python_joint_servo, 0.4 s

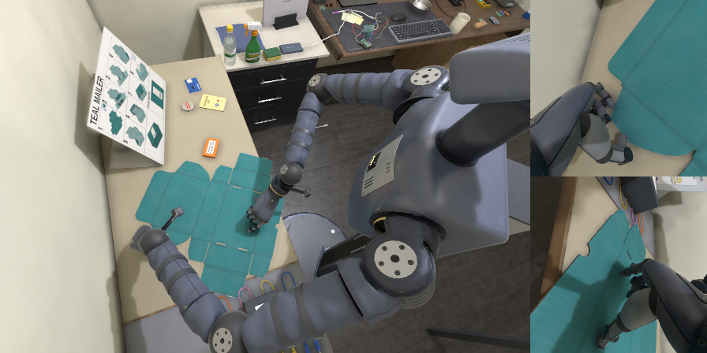R joints 52 21 -107 106 10 -38 9, 359 90 832, 49 10 -87, -17 98 2, 75, tips 14 -15 122, 15 106 123, 6 44 74, -10 40 66, -22 39 59. L joints 54 43 -76 67 59 -46 23, 609 306 825, -20 3 -98, -97 12 20, 30, tips 16 -17 106, 15 -82 109, 6 -44 74, -9 -40 66, -22 -39 59. Torso joints 798. Base. Camera 313 380 1747, 6 -44 -90, -92 -38 12
right.servo_j([0.910, 0.365, -1.861, 1.849, 0.166, -0.655, 0.149])
right.gripper.move(0.075)
right.move_thumb(0.014, -0.015, 0.122)
right.move_index(0.015, 0.106, 0.123)
right.move_middle(0.006, 0.044, 0.074)
right.move_ring(-0.010, 0.040, 0.066)
right.move_little(-0.022, 0.039, 0.059)
left.servo_j([0.940, 0.743, -1.332, 1.170, 1.034, -0.797, 0.410])
left.gripper.move(0.030)
left.move_thumb(0.016, -0.017, 0.106)
left.move_index(0.015, -0.082, 0.109)
left.move_middle(0.006, -0.044, 0.074)
left.move_ring(-0.009, -0.040, 0.066)
left.move_little(-0.022, -0.039, 0.059)
torso.move(0.798)
base.move(0.000, 0.000, 0.000)

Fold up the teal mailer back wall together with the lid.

right.servo_j([0.899, 0.357, -1.878, 1.811, 0.175, -0.638, 0.145])
right.gripper.move(0.060)
right.move_thumb(0.032, 0.001, 0.126)
right.move_index(0.026, 0.092, 0.127)
right.move_ring(-0.010, 0.040, 0.067)
left.servo_j([0.946, 0.758, -1.331, 1.199, 1.041, -0.822, 0.410])
left.gripper.move(0.015)
left.move_index(0.017, -0.067, 0.106)
left.move_middle(0.006, -0.044, 0.075)
left.move_little(-0.021, -0.038, 0.060)
torso.move(0.796)
